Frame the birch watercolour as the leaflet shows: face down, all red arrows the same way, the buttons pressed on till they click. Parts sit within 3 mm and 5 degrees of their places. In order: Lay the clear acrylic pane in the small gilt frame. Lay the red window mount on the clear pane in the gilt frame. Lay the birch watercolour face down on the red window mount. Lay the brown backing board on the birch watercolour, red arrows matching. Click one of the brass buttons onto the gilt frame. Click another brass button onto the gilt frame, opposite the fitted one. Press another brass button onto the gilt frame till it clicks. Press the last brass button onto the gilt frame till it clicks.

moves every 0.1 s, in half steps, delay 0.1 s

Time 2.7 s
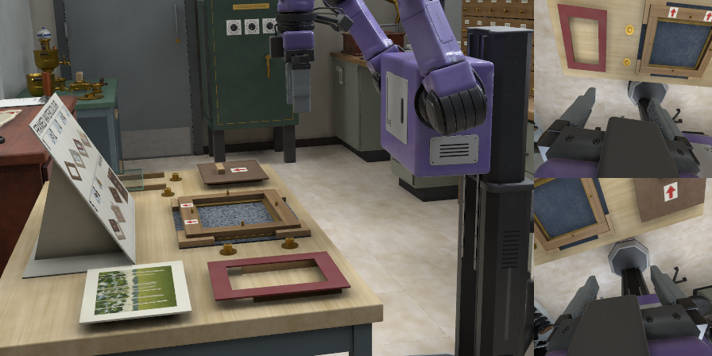C515 R516555661500600500494500600094e546498739 L510550566500600500493500600094e568493626

hold
B500500505
B500500516
B500500533
L503500497 B500500549
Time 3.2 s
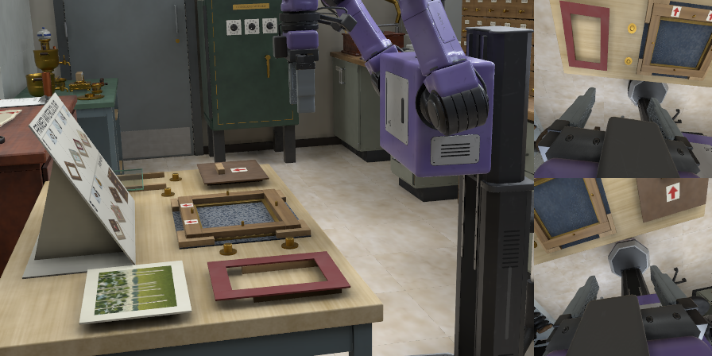C515 R516555659500600500491500600094e545498738 L513550564500600500491500600094e569493626

R501500496 B500500562
L504500496 B500500571
B500500575
R501500499 B500500574
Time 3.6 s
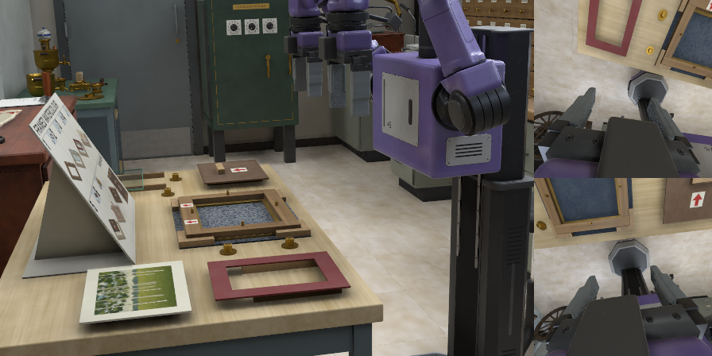C515 R520555643500600500473500596094e535498728 L534550549500600500473500596094e577493621

B500500568
B500500559
B500500547
B500500532
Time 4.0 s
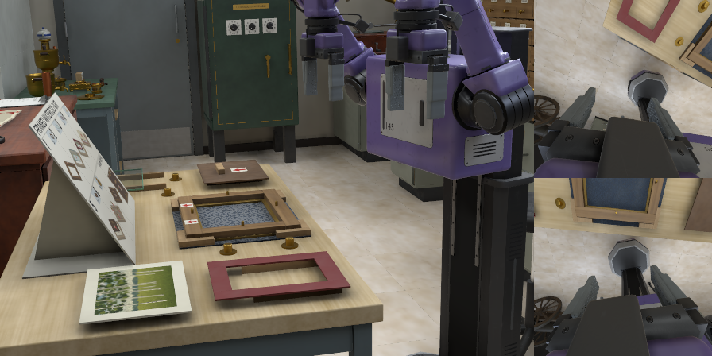C515 R527555627500600500456500590094e526498713 L558550537500600500456500590094e588493616

R499500504 L497500503 B500500515
L495500503
hold
hold
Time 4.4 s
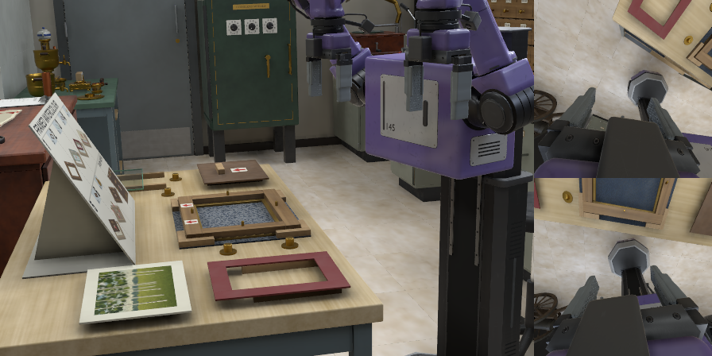C515 R529555624500600500452500588094e523497708 L563550536500600500452500588094e591493615

hold
R500498500
hold
hold
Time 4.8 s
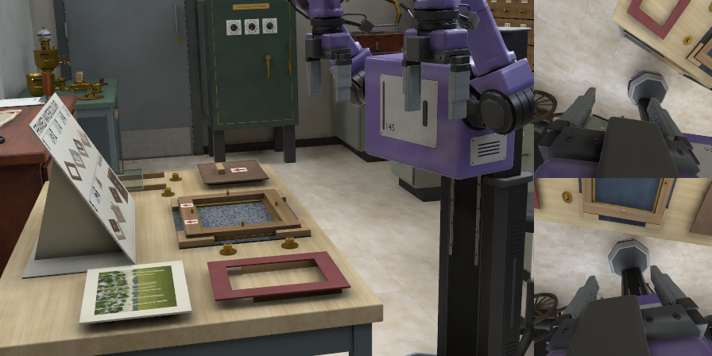C515 R529555624500600500452500588094e524497708 L563550536500600500452500588094e591493615

hold
hold
hold
R488504508499496504500
R469510520498490509500
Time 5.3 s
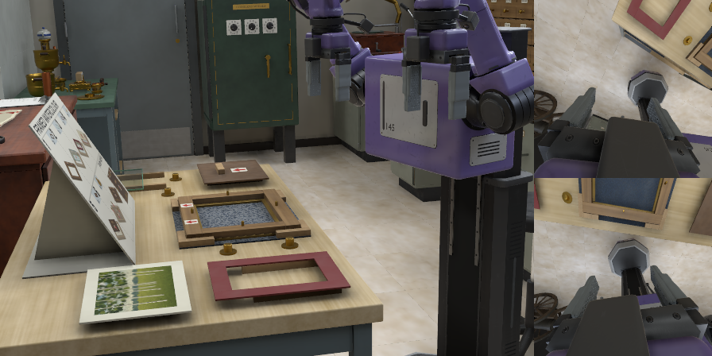C515 R529555624500600500452500588094e524497708 L563550536500600500452500588094e591493615

R440520541498482517500
R411526558499474526500e467518562
R390534573501466533500e460528579
R375540581502462537500e453540589
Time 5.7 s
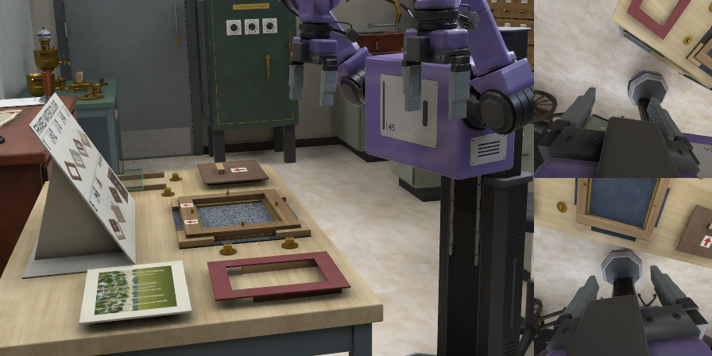C515 R518558632489599498442495582094e520499715 L563550536500600500452500588094e591493615

R368542586502460540500e456548595
R367542588505460542500e459556597
R367542588508462542500e462564597
R368544586511462542500e468574594
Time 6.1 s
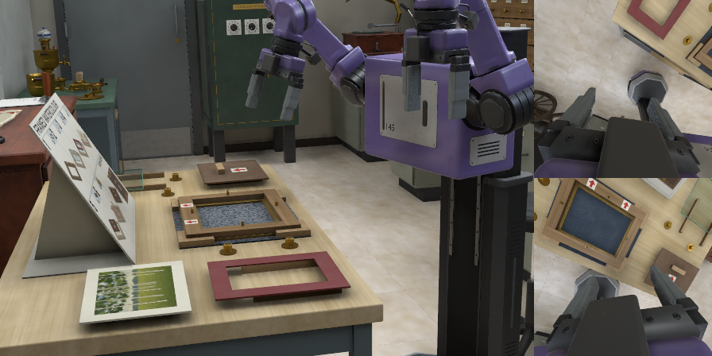C515 R494566647466594494427478565094e512507732 L563550536500600500452500588094e591493615

R368544586514464542500e473584594
R369544587515464543500e482592593
R369544587517466544500e490598590
R371544586518468543500e500602588
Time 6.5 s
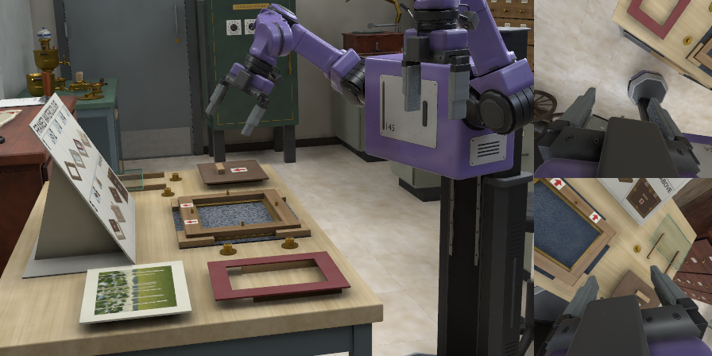C515 R471574662446583491423455545094e507522749 L563550536500600500452500588094e591493615

R371544586520470544500
R371544586523472544500
R369544587524474545500
R372546587525476544500
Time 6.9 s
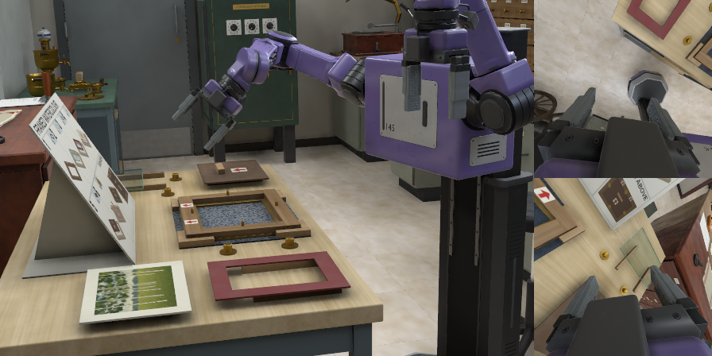C515 R448582677428568488431431524094e508539764 L563550536500600500452500588094e591493615

R372548587527476545500
R376548586527478542500
R391546575525482538500
R412544561520488531500
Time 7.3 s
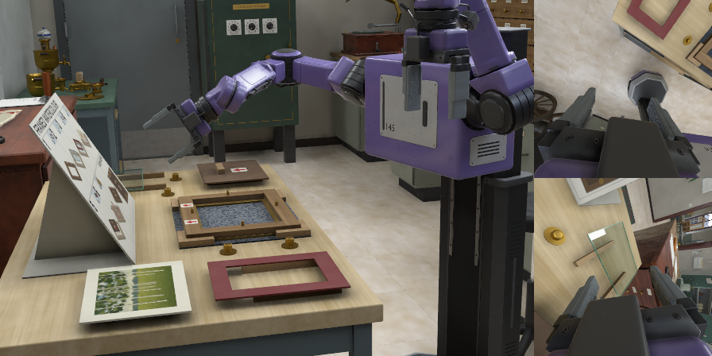C515 R425590692414549485450414503094e513552772 L563550536500600500452500588094e591493615

R441536539514492523500
R466528523
R485514511503498505500
hold
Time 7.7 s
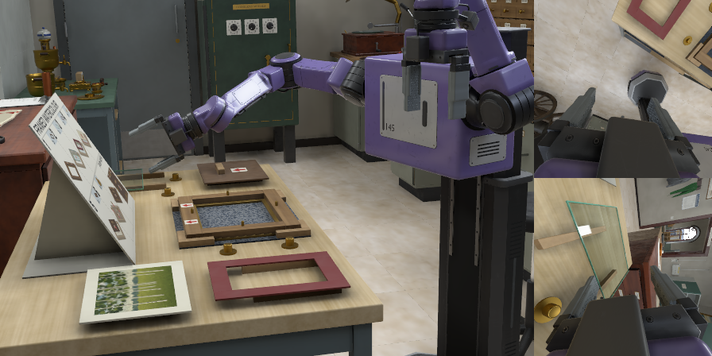C515 R415596699409540485461408494094e514555773 L563550536500600500452500588094e591493615

hold
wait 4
R499506499
R499514499
R496522499
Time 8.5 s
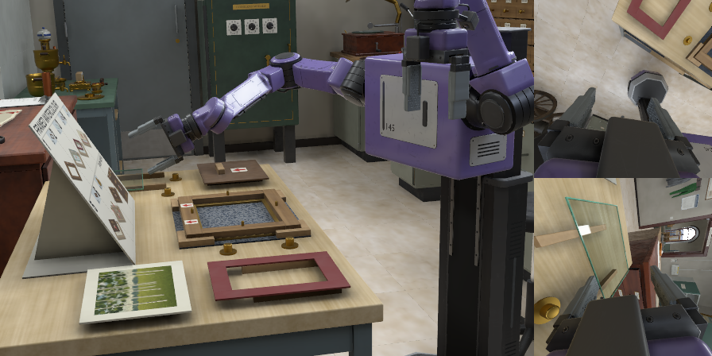C515 R415597699409539485461408493094e513555773 L563550536500600500452500588094e591493615

R490524499500500503500
R483518498499500507500
R477510496498500511500
R477504496497500513500
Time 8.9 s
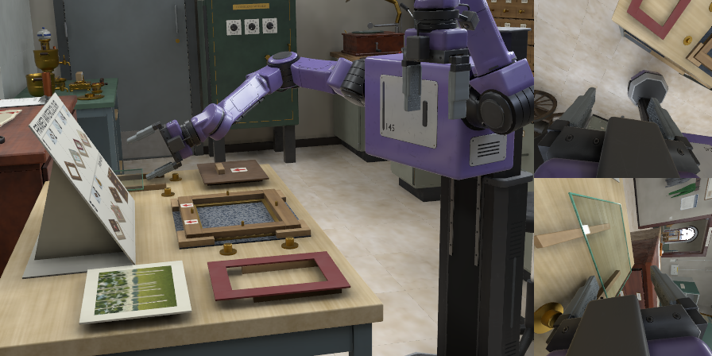C515 R413601699409538485463407494094e512555771 L563550536500600500452500588094e591493615

R480500496498500511500
R489498498499500507500
hold
hold
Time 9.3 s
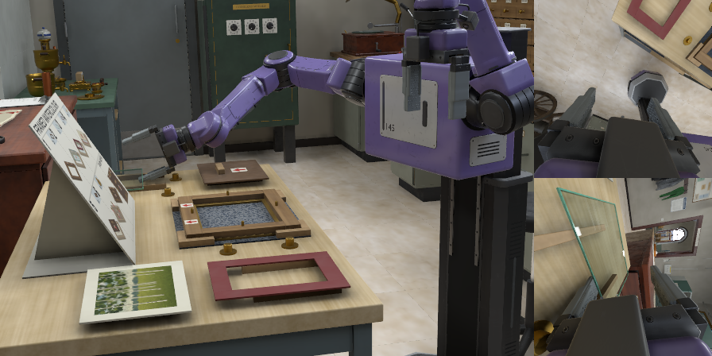C515 R409601698406531484469405495094e509554769 L563550536500600500452500588094e591493615

hold
R500500500500500500460
R500500500500500500460
R500500500500500500460
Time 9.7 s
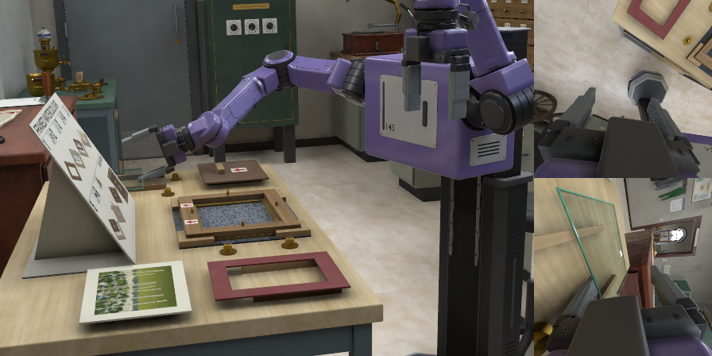C515 R409601698406531484470405495082e509554769 L563550536500600500452500588094e591493615

R500500500500500500460
R500500500500500500460
R500500500500500500486
hold
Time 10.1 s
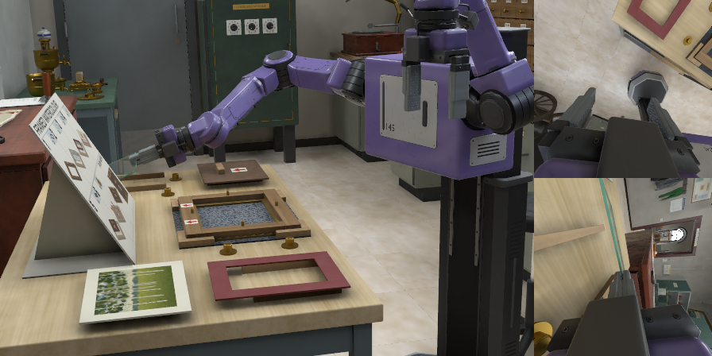C515 R409601698406531484469405495002e509554769 L563550536500600500452500588094e591493615

hold
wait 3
R507490501499502501500 L490508496499496507500
R518480500499504501500 L478520494500492516500
R542464497499512501500 L458540487499476534500
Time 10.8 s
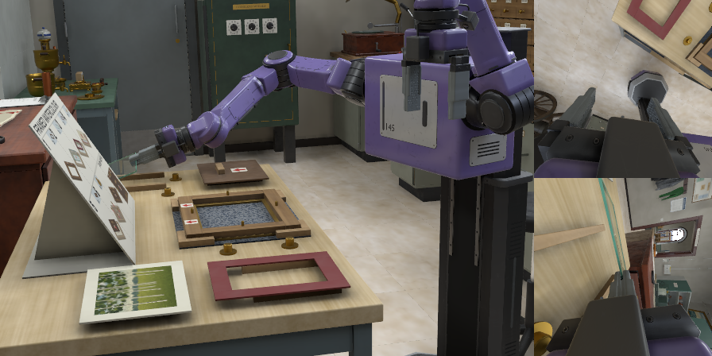C515 R409601698406531485469405495002e509554769 L562550536499600500452500588094e591493615

R569450492501518501500 L441558482500462551500
R595440483501526501500 L427570480504444568500
R613440475501532501500 L420574482511436579500e520490486
R621444463501534501500 L418576487521430585500e532486467
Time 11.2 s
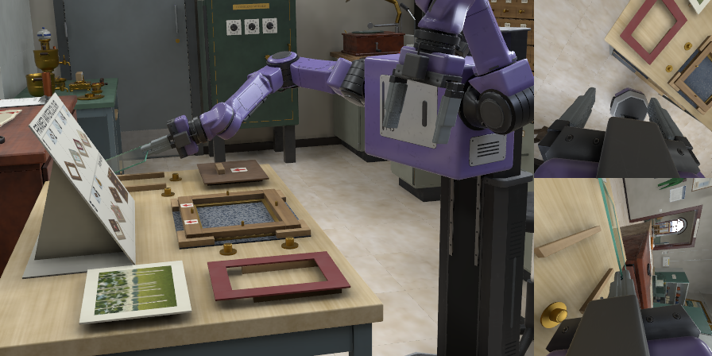C515 R420593697405531494469405498002e512554771 L553559533473596497437484576094e592492614

R622448450501532501500 L421576489529434587500e542484438
R616454435501528501500e441446419 L426578496541440587500e533492414
R613460421503524500500 L432578501545448585500e531504383
R609470410503518500500 L435580507548456582500e533522351
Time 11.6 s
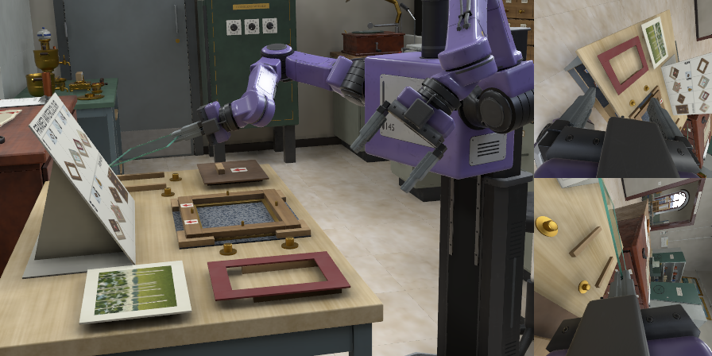C515 R441584690406531513469405504002e505547763 L538573532430571492433439542094e598490604

R607474403503512497500 L438578512546464578500e539544323
R604480394503504497500e476398343 L447578515540474567500e529570323
R601484389501498496500e501388336 L458574514533482553500e516584343
R594492385502492494500e517406342 L472558510521490534500e505574392
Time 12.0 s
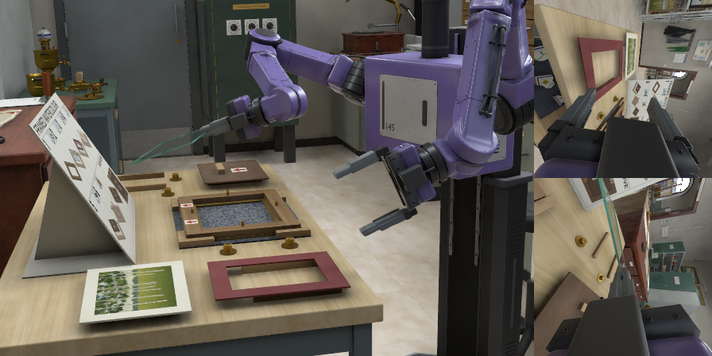C515 R460580673408533522468405505002e496534739 L527587534407535488464407507094e603496576

R589500381501488493500e520444357 L483538507
R580506376502480491500e515478374 L493518505502498507500
R576512372501472493500e509504390 L496506504
R570518367499464492500e500528406
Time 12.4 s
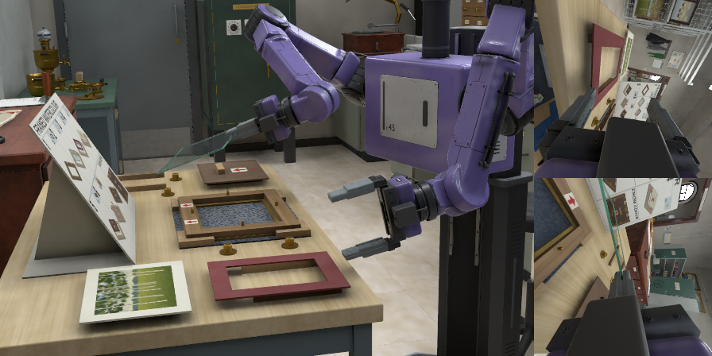C515 R476579652408536516464407501002e499521713 L523596535403521486479402497094e603507562

R566524368499462492500e492546418
R555530383499464492500e488554436
R542536407500468494500e487558448
R527534439499476499500
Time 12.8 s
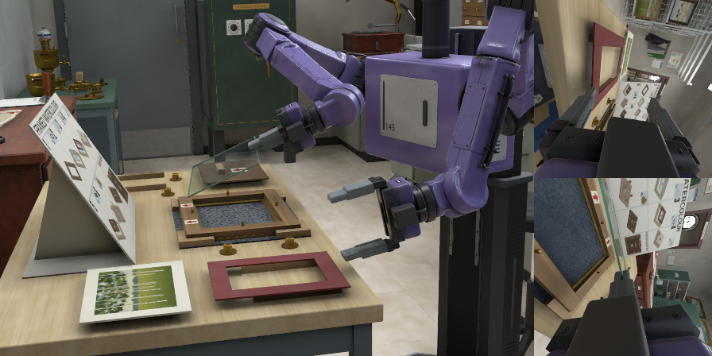C515 R488583629409541497460409492002e499527697 L523596535403521486479402497094e603507561

R514526467499486499500
R506514487
R501506496
hold
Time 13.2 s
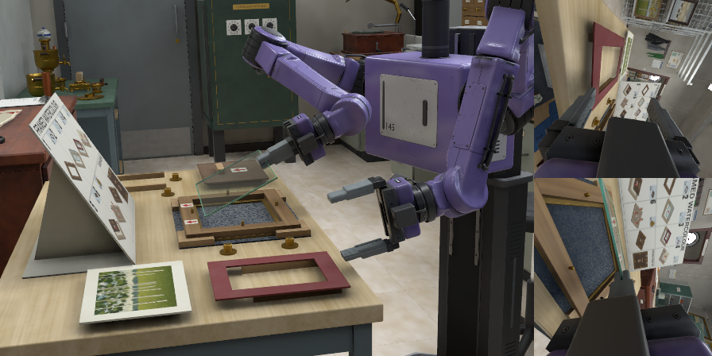C515 R492588621410542487459410488002e497533693 L523596535403521486479402497094e603507561

hold
R500500500499500501500
hold
hold
hold
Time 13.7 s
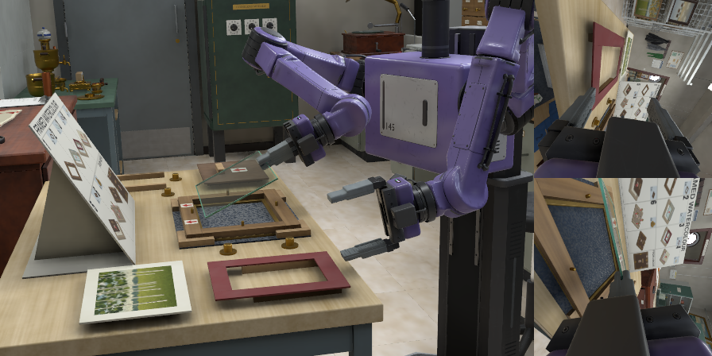C515 R492588621410542487459409489002e497534693 L523596535403521486479402497094e603507561

R500504500 L500508500
R497510500 L497518500
R496520499501500501500 L493526499
R494524498 L486524498
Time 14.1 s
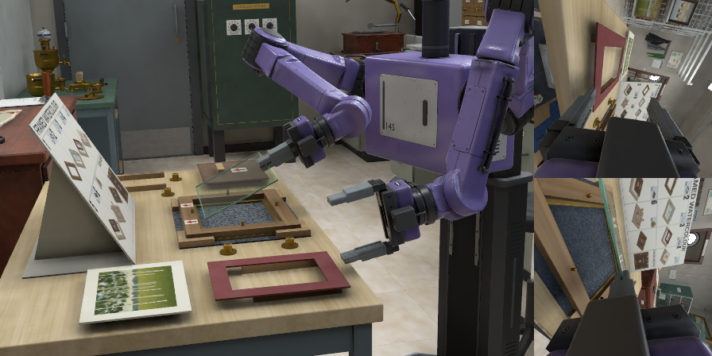C515 R491589621410542487459409489002e497534692 L523598535403521486479402497094e603508560

R495522493 L479516497
R495514493500500500500e497518495 L473508497
R497510495 L473502497
R498508496499500499500 L476502497
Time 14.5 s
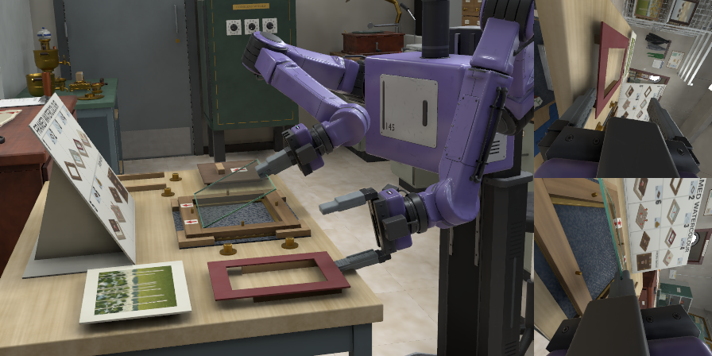C515 R491593620410542488459409488002e497536691 L519601534403521486479402497094e600511558

R497512497496500499500
R497518500493500499500 L493500499500500500460
R497518503493500499500 L500500500500500500460
R499516504493500499500 L500498500500500500460
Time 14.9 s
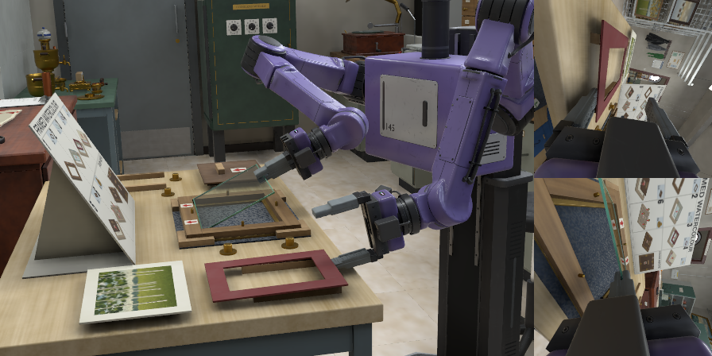C515 R490595620410542487459409490002e496538691 L516601534403521486479402497071e598512558

L500500500500500500460
R499504501497500500520 L500500500500500500460
L501500501500500500484
hold
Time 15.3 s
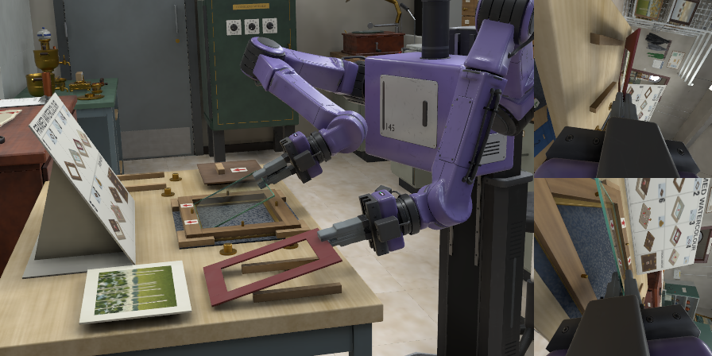C515 R490597620411542485458409493022e496539692 L516601534403521486479402497002e598512558

hold
R500500500501500499500
R501510501502500489500
R503522503504500477500e484526521
R504536504505500467500e480534528
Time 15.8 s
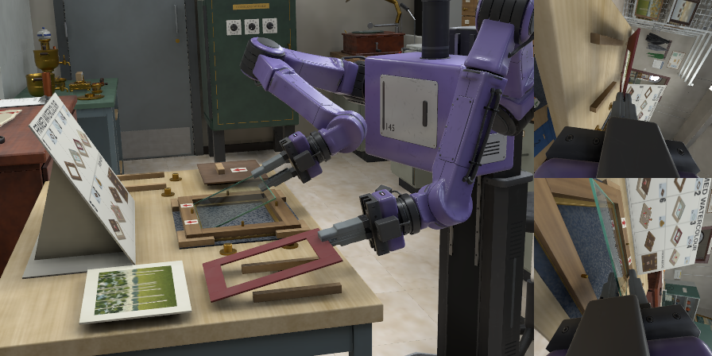C515 R490597620411544486457410492022e495540692 L516601534403521486479402497002e598512558

R507540504506498463500
R513532503504498471500
R520518504503500481500
R526504504501500493500 L500498500
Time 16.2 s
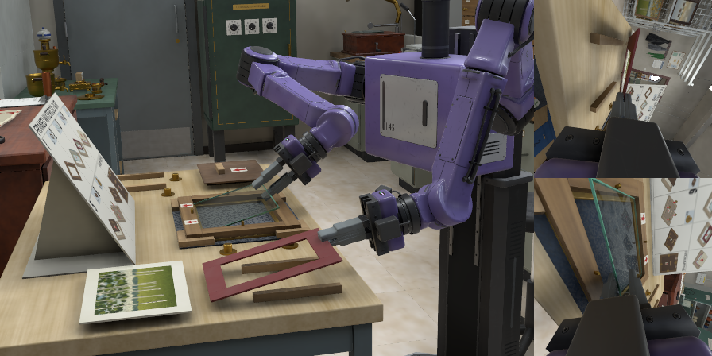C515 R491604621422562487439421489022e492545697 L516601534403521486479402497002e598512558

R527494505
R523482504
R517476505e504484498
R510480501
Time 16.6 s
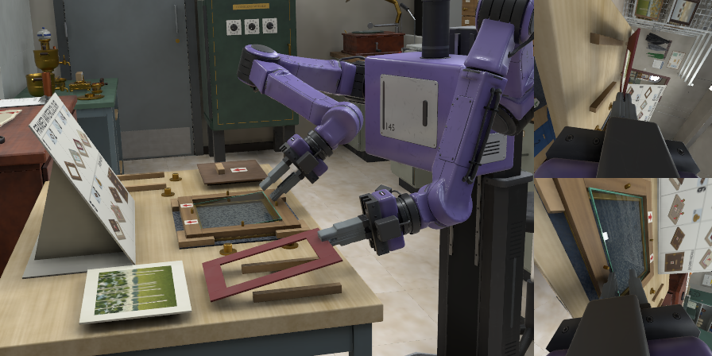C515 R495604621424564487437423489022e493543696 L516601534403521486479402497002e598512558

R504488501
hold
hold
hold
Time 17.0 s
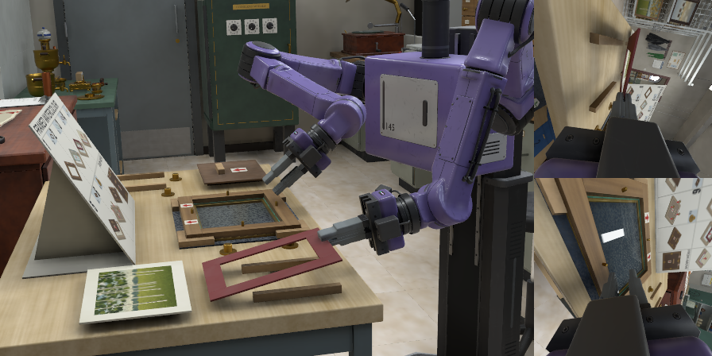C515 R497601622424564487437423489022e493542696 L516601534403521486479402497002e598512558

R500484506 L499492504500502500500
R498466514 L495484509500504500500
R496430529e500462543 L486468525500514497500
R493400544e501452562 L479456542498524493500
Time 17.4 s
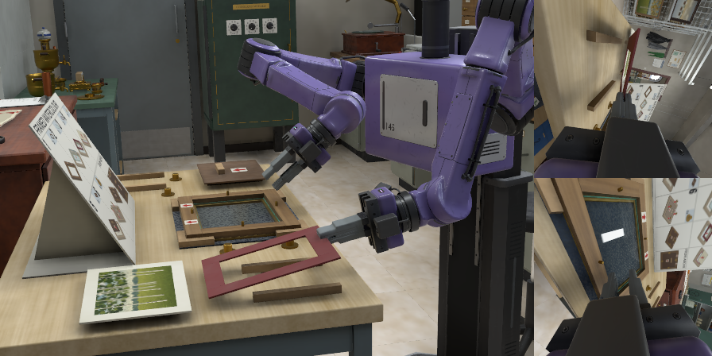C515 R496597623424564487437423489022e494540697 L516599535403521487479402497002e599511559

R489374557e507438583 L470450564496540489500
R488362564e514434590 L465450579493554486500
R490362566e520440592 L462458589492564488500e476476543
R490374560e521452585 L460466590491570486500e465488536
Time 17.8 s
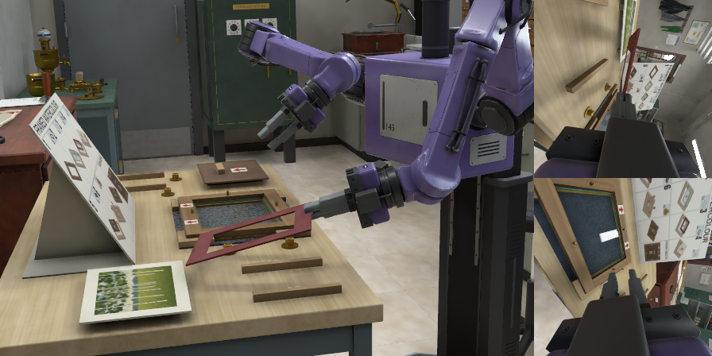C515 R495575633424564487437423489022e494530710 L510591546405528512473404506002e598505566

R492404549e518466567 L459474595491572489500e459500525
R492436533 L461480596492572491500e456510517
R495468517 L461486596494572495500e450520509
L462488594496572496500e445530505
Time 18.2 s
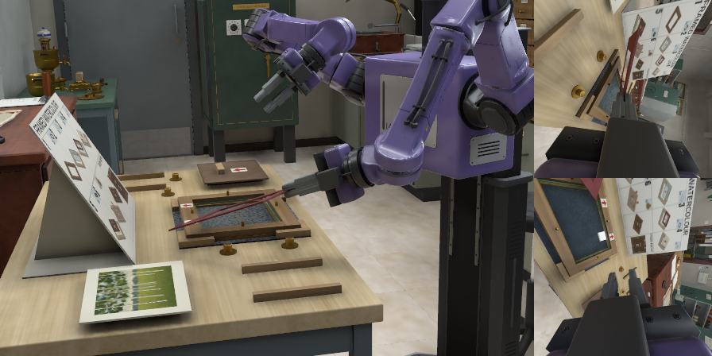C515 R494559641424564487437423489022e497524723 L503586563421536549472407523002e591504572

L460492593499572499500e440542498
R500500500 L459494592500570500500e436552494
L457498588501568501500e430564492
L457502582503566503500e429576493
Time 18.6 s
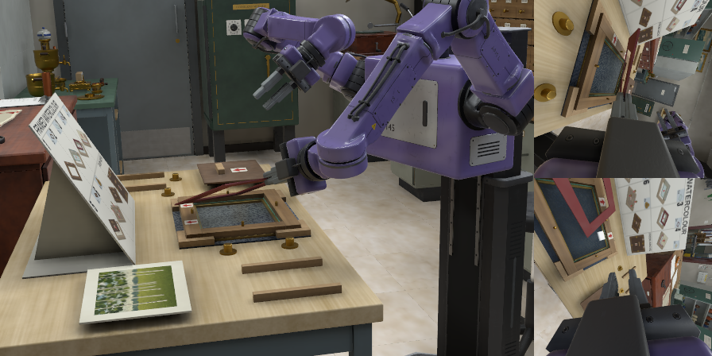C515 R493558641424564487437423489022e498523724 L496585580451538578484407535002e580511572

L463508566504556504500e433580494
L472514550504544504500
L482516529503526503500
L491514516501514501500
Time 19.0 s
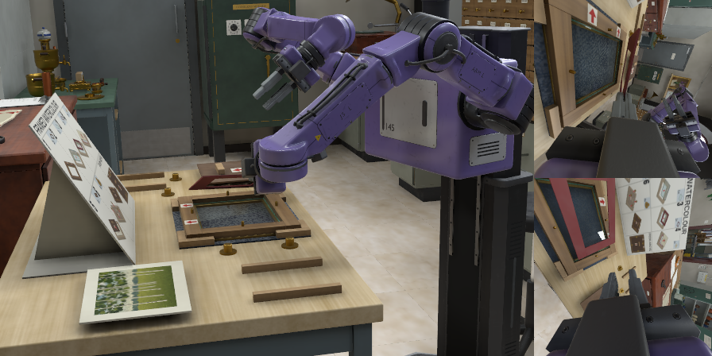C515 R493558641424564487437423489022e498523724 L489586592480535591498407536002e568524571

L498508506
hold
L500500500
hold
hold
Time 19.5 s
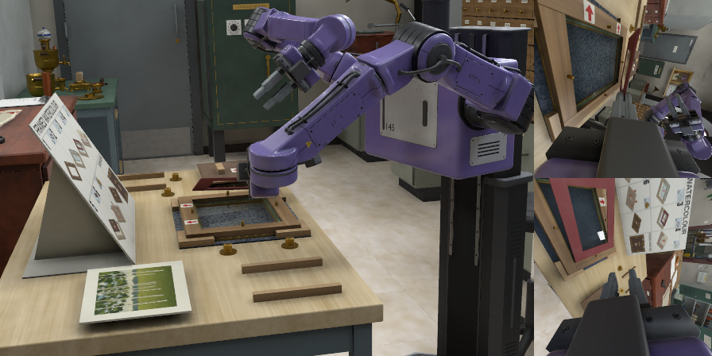C515 R493558641424564487437423489022e498523724 L489588593483535592499407535002e566528571

L500500500503500500500
hold
L500500500
hold
hold
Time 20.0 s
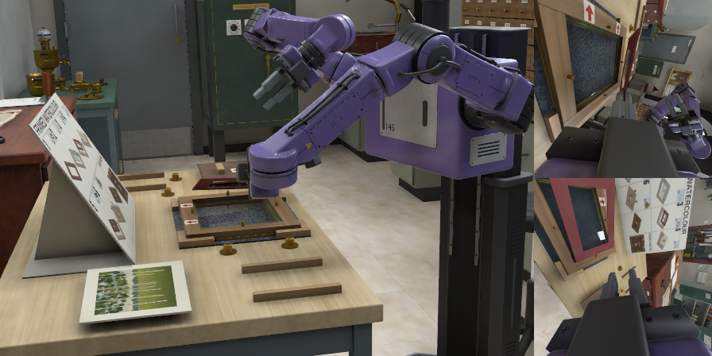C515 R493558641424564487437423489022e498523724 L489588593483534592499406534002e566529571

L499504499
L497510497
L498518496499500499500
L498520496
L501516499
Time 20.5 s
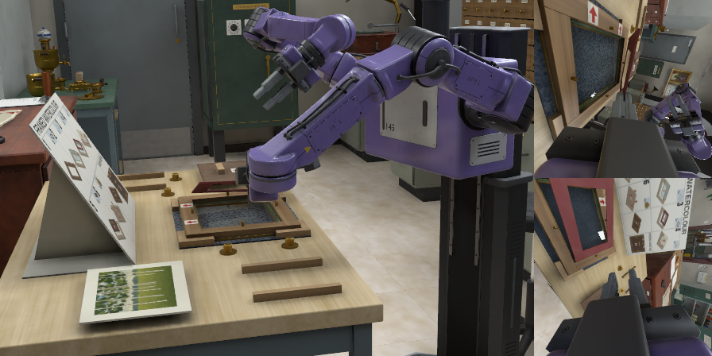C515 R493558641424564487437423489022e498523724 L488590592483534592499406535002e565530571

L504512501500498500500
L506508502501498499500
L503506503500500497500
L500508503501500496500
